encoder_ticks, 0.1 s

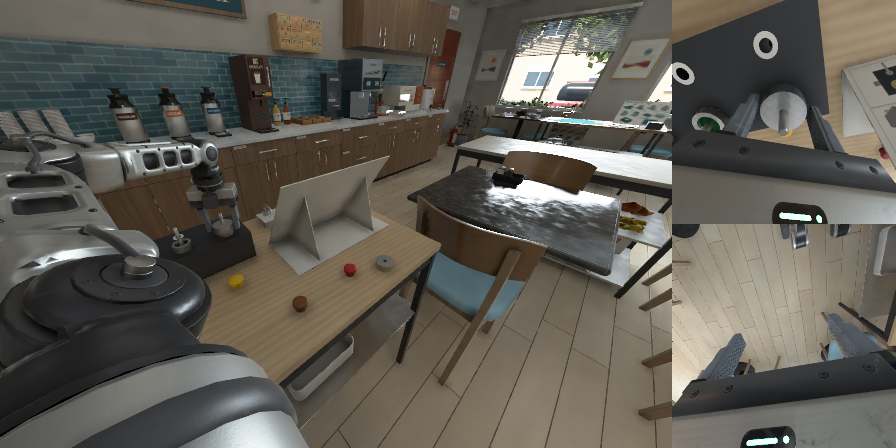R joints -6 137 42 99 -36 105 -142, 311 -256 445, 0 0 -100, 0 100 0, 110. L joints 58 106 -72 71 102 -81 -155, 224 691 127, 0 0 -100, 86 -51 0, 64. Torso joints 386. Base. Head 48 32. Camera 100 66 480, 57 63 -54, 74 -67 0
1981,3606,2529,3176,1635,3243,432,110,2707,3251,1233,2855,3209,1127,288,64,386,0,0,2048,2593,2417

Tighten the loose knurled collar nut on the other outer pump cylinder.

1981,3606,2529,3176,1635,3243,432,110,2689,3252,1243,2854,3217,1132,602,64,386,0,0,2048,2591,2417
